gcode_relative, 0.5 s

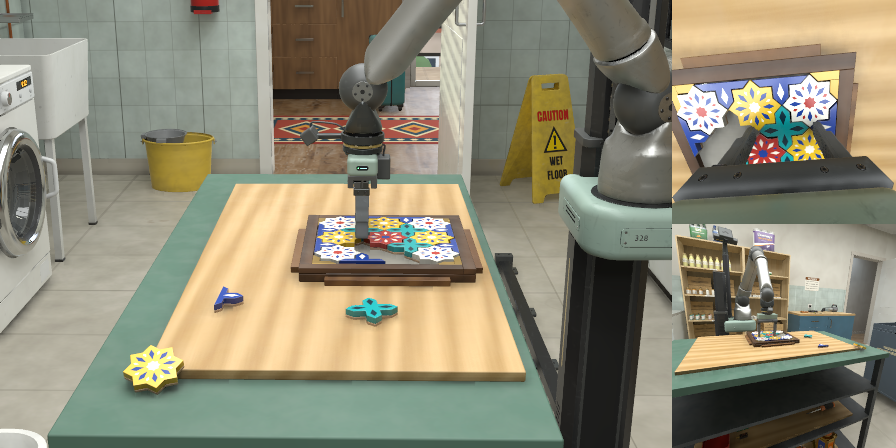R 120 -478 55, 0 -1 -100, -100 0 0, 81. Camera 1588 -478 529, -95 -3 -31, -3 100 -1

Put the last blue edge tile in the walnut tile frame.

G91 G1 X12.3 Y-8.7 Z7.9
